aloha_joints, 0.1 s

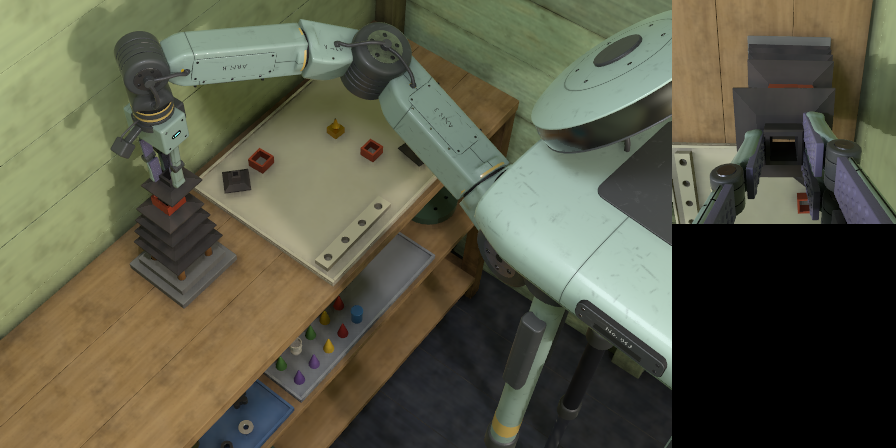R joints 8 112 -83 71 -71 104 -30, 728 295 1015, -1 -1 -100, 99 12 -1, 25. Torso joints 613. Base. Camera -179 793 2247, 42 -41 -81, -70 -71 -1
[0.134, 1.949, -1.452, 1.234, -1.238, 1.808, -0.525, 0.21, 0.613, 0.000, 0.000, 0.000]

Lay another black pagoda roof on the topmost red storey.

[0.108, 1.943, -1.466, 1.213, -1.251, 1.794, -0.506, 0.13, 0.613, 0.000, 0.000, 0.000]
